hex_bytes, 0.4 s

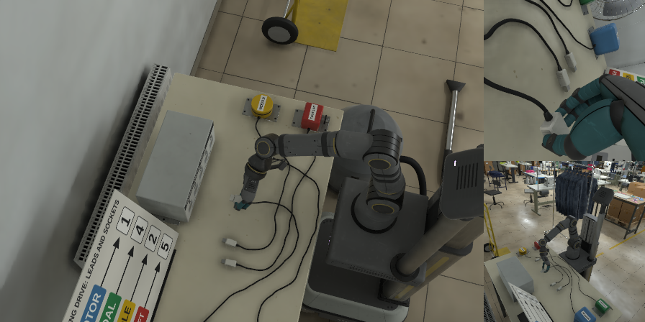R 3 1577 618, -36 93 8, -21 0 -98, 20, tips 13 22 104, 17 55 105, 3 55 105. Base. Camera 1633, 0 90 43, 100 0 0

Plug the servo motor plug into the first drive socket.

51BA1392B8157FF871EE9800800800800800800800800800800800800
